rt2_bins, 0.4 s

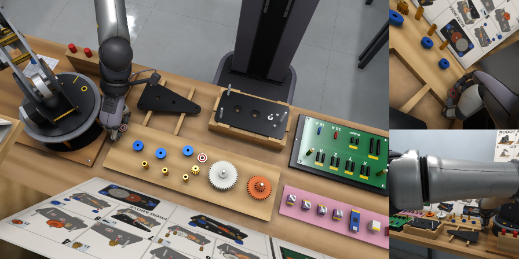R 583 -296 8, 1 0 -100, 100 0 1, 15, tips 14 20 90, 14 59 92, 5 36 63, -8 34 55. Base. Camera 809 -19 661, -39 -14 -91, -31 95 -2

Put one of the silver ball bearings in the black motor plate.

0 128 128 128 128 128 128 231 128 129 128 128 125 128 128 128 128 128 128 128 128 128 128
